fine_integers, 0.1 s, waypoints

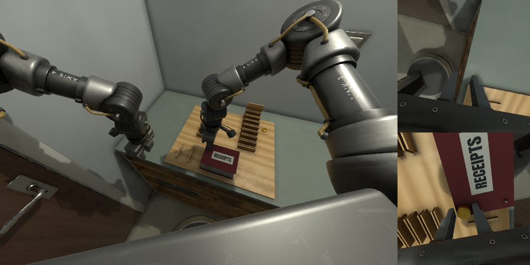R 459 -129 93, 0 -1 -100, -87 50 0, 33. L 451 160 111, 7 12 -99, 87 -50 0, 26. Base. Camera 125 -14 611, 62 -11 -78, -18 -98 0
45931,-12908,9275,15662,-27150,47,3347,45084,15995,11050,-26549,-15407,-1877,2595,0,0,0

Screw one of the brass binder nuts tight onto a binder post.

45917,-12911,9285,19586,-24528,-40,3347,45137,16010,11013,-26658,-15329,-1813,2595,1,0,9
